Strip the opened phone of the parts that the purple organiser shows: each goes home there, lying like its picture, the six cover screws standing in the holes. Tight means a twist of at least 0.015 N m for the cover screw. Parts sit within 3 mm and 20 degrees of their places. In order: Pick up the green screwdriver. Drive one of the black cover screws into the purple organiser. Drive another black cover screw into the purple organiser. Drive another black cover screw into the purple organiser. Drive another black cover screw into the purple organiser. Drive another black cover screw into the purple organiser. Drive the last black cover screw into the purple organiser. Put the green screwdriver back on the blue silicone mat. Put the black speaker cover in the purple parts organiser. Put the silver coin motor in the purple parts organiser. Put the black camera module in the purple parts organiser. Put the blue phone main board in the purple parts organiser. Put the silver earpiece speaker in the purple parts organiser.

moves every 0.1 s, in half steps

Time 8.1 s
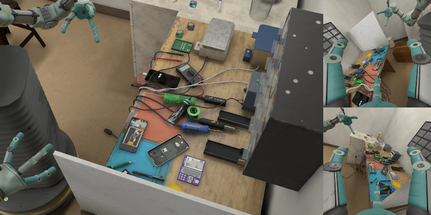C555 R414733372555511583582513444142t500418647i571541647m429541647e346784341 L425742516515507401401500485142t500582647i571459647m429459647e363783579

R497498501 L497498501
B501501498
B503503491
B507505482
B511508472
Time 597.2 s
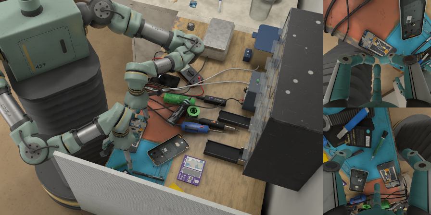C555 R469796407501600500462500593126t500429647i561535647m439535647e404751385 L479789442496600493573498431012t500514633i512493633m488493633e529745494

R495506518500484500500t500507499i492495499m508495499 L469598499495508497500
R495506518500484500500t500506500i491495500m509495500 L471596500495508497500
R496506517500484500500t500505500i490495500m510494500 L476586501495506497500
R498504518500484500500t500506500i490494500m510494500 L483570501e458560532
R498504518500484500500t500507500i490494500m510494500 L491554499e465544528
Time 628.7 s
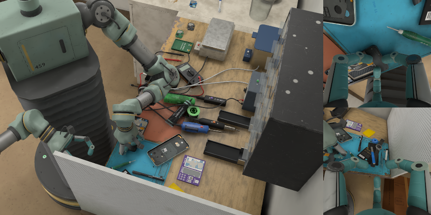C555 R438782389578550463450515415044t500470632i526515633m474515632e346738360 L470815424500600500469500405024t500520632i517490632m483490631e507773481

L499498502t500503502i502498502m497499502
Lm498499502
Lt500503502i502499502
Lt500503502
hold
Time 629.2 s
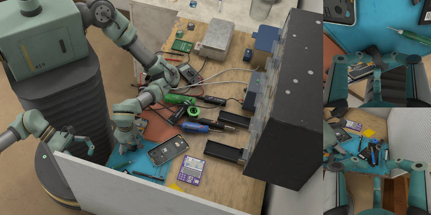C555 R438783389578550463450515415044t500470632i526515633m474515632e346738360 L470815424500600500469500405027t500522633i518489633m481489633e507773481

Li502499501
Lt500502501
hold
L499498502
L499496502
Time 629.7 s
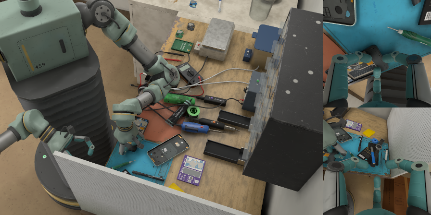C555 R438782389578550463450515415044t500470632i526515633m474515632e346738360 L470815424500600500469500405028t500522633i519489633m481489633e507773481

L499492502
L499490502t500499499
Lt500498499i500501500m501500500
Li499501499
hold
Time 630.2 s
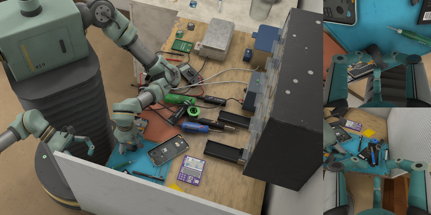C555 R438782389578550463450515415044t500470632i526515633m474515632e346738360 L470814424500600500469500405028t500522633i520489633m481489633e508772481

hold
L503498507488500504500t500505500i504498500m496498500
L504500512478502507500m496498499
L505502515m496498499
L502502511
L501500503496500499500
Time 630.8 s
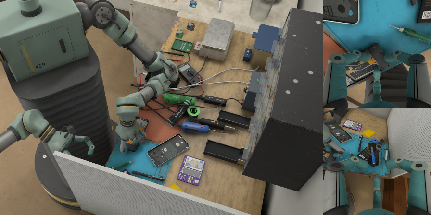C555 R438782389578550463450515415044t500470632i526515633m474515632e346738360 L471814426497600491468491406036t500526633i523487633m478487632e506776489

hold
hold
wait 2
L498498503
hold
hold
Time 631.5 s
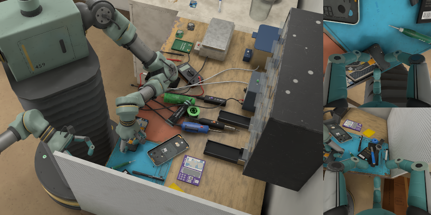C555 R438782389578550463450515415044t500470632i526515633m474515632e346738360 L471815426497599490469490406037t500527633i523487633m477487632e506776490

L498498503
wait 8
L500500500
hold
L500502500
L498502499
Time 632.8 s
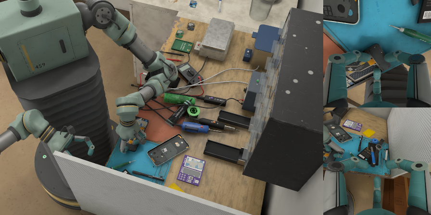C555 R438783389578550463450515415044t500470632i526515633m474515632e346738360 L471815426497599490468490406037t500527633i523487633m477487632e506776490

L497504501
hold
L499502502
hold
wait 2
Lt500499500i498500499m501501500
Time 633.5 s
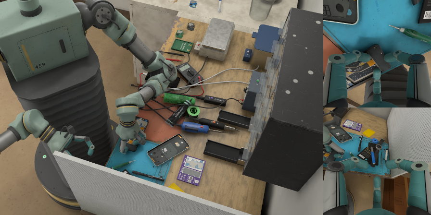C555 R438782389578550463450515415044t500470632i526515633m474515632e346738360 L471816425497599490469489406037t500526632i523487633m477487632e505777490

Lt500496499i495502498m504502499
Lt500494498i493504496m506504497
Li493504497m507504497
Lt500495498
Lt500495498
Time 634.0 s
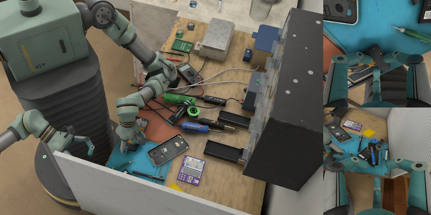C555 R438783389578550463450515415044t500470632i526515633m474515632e346738360 L471816425497599490469489406027t500524632i517490630m482488631e505777491

Lt500494498i497503499m503503499
Li497503499
hold
Lt500495498i498502499m501502499
Lt500497499i500501500m499501500
Li501501500
Lt500498500i502500501m498500501
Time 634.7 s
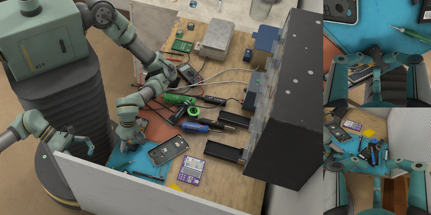C555 R438783389578550463450515415044t500470632i526515633m474515632e346738360 L471816425497599490469489406025t500523632i516489631m484489631e505777491

Lm497500501
Lt500499500i503500501
hold
L501498503m498499501
Li501500501m499500501
L501496503t500497499i499501500m501501500
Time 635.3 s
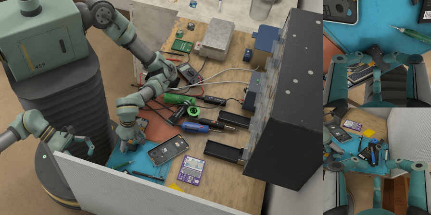C555 R438783389578550463450515415044t500470632i526515633m474515632e346738360 L471816425497599490469489406029t500523632i519489631m481489632e505777490

L499494502t500496498i497502498m503502498
hold
L499492502t500498499i500501500m500501500
L499490502m499500500
L499490502
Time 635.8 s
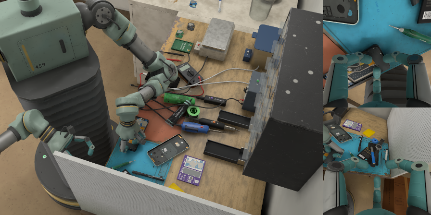C555 R438783389578550463450515415044t500470632i526515633m474515632e346738360 L471815425497599490468490406027t500523632i518489631m482489631e506776490

hold
Li500501500m500501500
hold
hold
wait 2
L500496500m499500501
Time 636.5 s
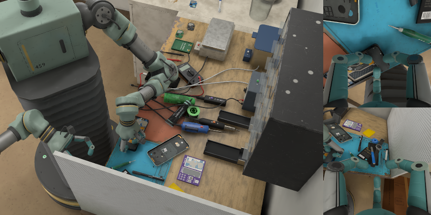C555 R438783389578550463450515415044t500470632i526515633m474515632e346738360 L471814425497599490469490406027t500523632i518489631m482489631e506776490

Lt500498500
hold
Li501500501
Lt500499499
hold
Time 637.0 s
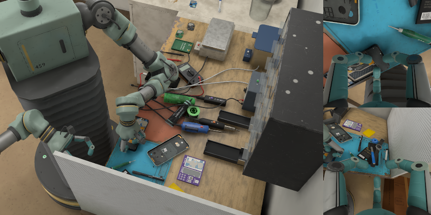C555 R438783389578550463450515415044t500470632i526515633m474515632e346738360 L471814425497599490469490406027t500522633i518489632m482489632e506776489

hold
hold
hold
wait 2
L499478502
L502460501e519478481
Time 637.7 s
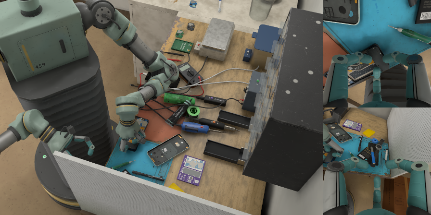C555 R438783389578550463450515415044t500470632i526515633m474515632e346738360 L471813425497599490469490406028t500523633i518489632m482489632e506775489

L516448494
R501498503503504499500 L536452485502500501500
R514500511518526502500 L565466473503500499500
R529504519534552503500 L586480463
R542506527547572504500 L601490458504500498500e513486492
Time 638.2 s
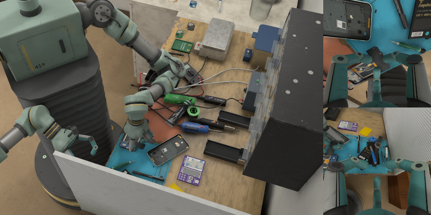C555 R441783390571555456436524427044t500470632i526515633m474515632e351744362 L482806420497600491468491406028t500523633i518489632m482489632e513768486

R546506528552578505500 L607496457
R546504528552580505500 L605496456
R543504526552578505500 L602496457502498497500
R538504522547574504500e604568586 L594496458t500499500
R535504520543568504500e600496536 L586494463
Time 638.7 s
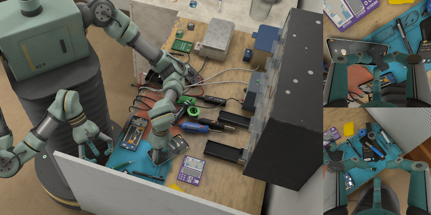C555 R449786395544574449410539479044t500470632i526515633m474515632e375767381 L502805412498600493469493405028t500523633i518489632m482489632e515765482

R536504518543566504500e603416481 L583496463502500497500
R537502517544570505500e602362449 L590494461
R538504518549576506500e592356455 L598496456502500497500
R538504518552580505500e575386477 L602496457502500497500
R541504522553582503500 L595500459
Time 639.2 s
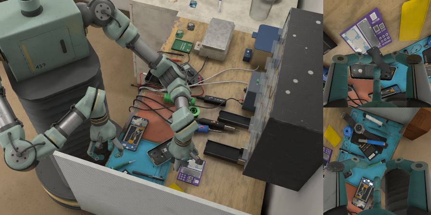C555 R458788399514592464416531545044t500470632i526515633m474515632e396744375 L525805402499600496469496405028t500522633i518489632m482489632e514763473

R541504522554580502500 L585508465502500497500
R541506522556580503500 L561522473
R538508518554578504500 L534536484
R533506515546566503500 L512538493
R520502510528542501500 L500526500
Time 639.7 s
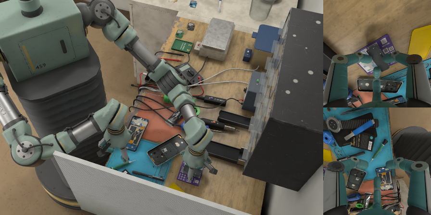C555 R466790404500600497455503589044t500470632i526515633m474515632e402740377 L535812397500600497469497405028t500522633i518489632m482489632e512761465

hold
hold
hold
hold
R498498499500500500500
Re501508506
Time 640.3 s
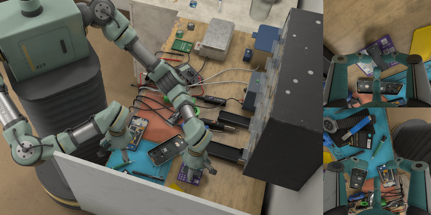C555 R467790404500600500459500591044t500470632i526515633m474515632e403740378 L535813397500600496469497405028t500522633i518489632m482489632e511762466

L497494501
hold
L494494501
hold
hold
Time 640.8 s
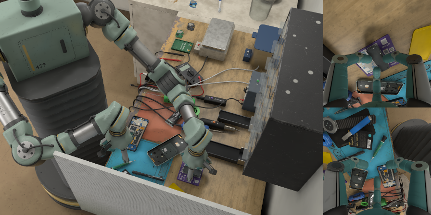C555 R467790404500600500459500591044t500470632i526515633m474515632e403741378 L535812397501600496469497405028t500522633i518489632m482489632e511761466

hold
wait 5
L497500501
L497506501
L497510501
L496510502
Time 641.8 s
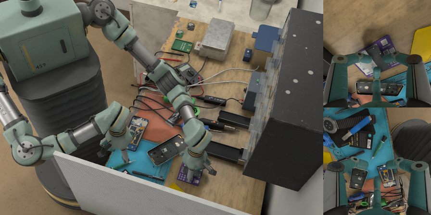C555 R467790404500600500459500591044t500470632i526515633m474515632e403741378 L535814397501600496469497405028t500522633i518489632m482489632e511762465

L496508502e506494499
L496506502e515484503
L499504502e521476504
L497502501e521474504
L497502501e521472501
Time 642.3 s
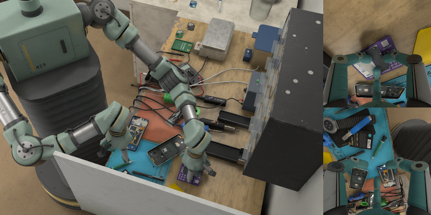C555 R467790404500600500459500591044t500470632i526515633m474515632e403741378 L535816397501600496469497405028t500522633i518489632m482489632e514759467

L496502502e521472501
Le514478500
hold
hold
hold
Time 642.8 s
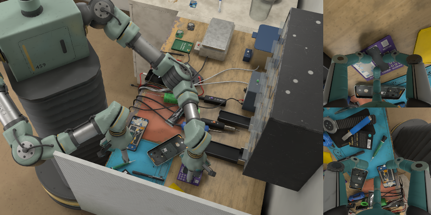C555 R467790404500600500459500591044t500470632i526515633m474515632e403741378 L535816397501600496469497405027t500523633i518489632m482489632e517755468

hold
Lt500500499i501500500m498500500
Lt500502500i503499501m497499501
Lt500503500i504499501m496499501
Li504498501
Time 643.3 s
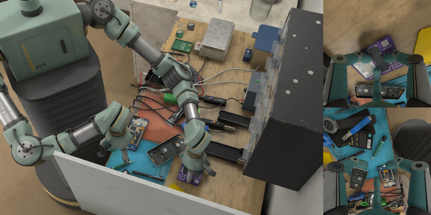C555 R467790404500600500459500591044t500470632i526515633m474515632e403741378 L535816397501600496469497405031t500525633i520488632m480488632e517755468

Li504498501m497498501
Lm497498501
hold
Li502499501
Lm498499502
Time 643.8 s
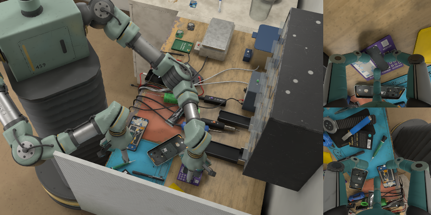C555 R467790404500600500459500591044t500470632i526515633m474515632e403741378 L535816397501600496469497405035t500526633i522487632m478487632e517755468

hold
Li502499501m498499502
hold
hold
L497496501
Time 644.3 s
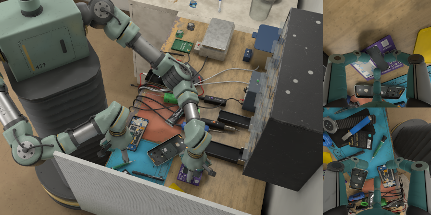C555 R467790404500600500459500591044t500470632i526515633m474515632e403741378 L535816397501600496469497405035t500526633i523487633m478487632e517755468

L497492501
L497488501i501500500
L497482501i499500500
L499474502
L499466502i499501500m501501499
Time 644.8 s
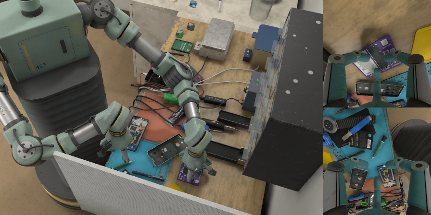C555 R467790404500600500459500591044t500470632i526515633m474515632e403741378 L535814397501600496469497405037t500526633i523487633m476486634e518754468

L497454501
L497448501
L497458501
hold
hold
